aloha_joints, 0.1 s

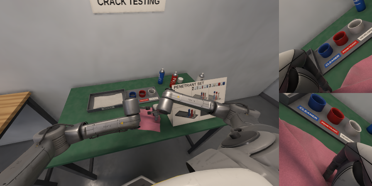R joints 18 60 -35 118 -147 79 -115, 478 -297 26, -15 4 -99, 95 -27 -15, 16, tips 15 28 134, 16 74 135, 6 47 80, -11 43 71. L joints 56 11 -79 104 17 -92 87, 534 -148 104, 3 0 -100, -98 21 -3, 0, tips 17 -40 136, 18 -55 135, 7 -49 68, -11 -47 60. Torso joints 832. Base. Head -22 44. Camera 132 -34 684, 66 -27 -70, -37 -93 0
[0.983, 0.196, -1.373, 1.821, 0.297, -1.603, 1.510, 0.00, 0.017, -0.040, 0.136, 0.018, -0.055, 0.135, 0.007, -0.049, 0.068, -0.011, -0.047, 0.060, 0.320, 1.041, -0.611, 2.065, -2.569, 1.370, -2.009, 0.15, 0.015, 0.028, 0.134, 0.016, 0.074, 0.135, 0.006, 0.047, 0.080, -0.011, 0.043, 0.071, 0.832, 0.000, 0.000, 0.000, -0.383, 0.768]

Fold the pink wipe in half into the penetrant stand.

[0.983, 0.196, -1.373, 1.821, 0.297, -1.603, 1.510, 0.00, 0.022, -0.078, 0.118, 0.025, -0.021, 0.116, 0.007, -0.049, 0.067, -0.011, -0.047, 0.060, 0.320, 1.041, -0.611, 2.065, -2.569, 1.370, -2.009, 0.11, 0.016, 0.030, 0.134, 0.016, 0.070, 0.135, 0.007, 0.046, 0.080, -0.011, 0.043, 0.071, 0.832, 0.000, 0.000, 0.000, -0.382, 0.768]
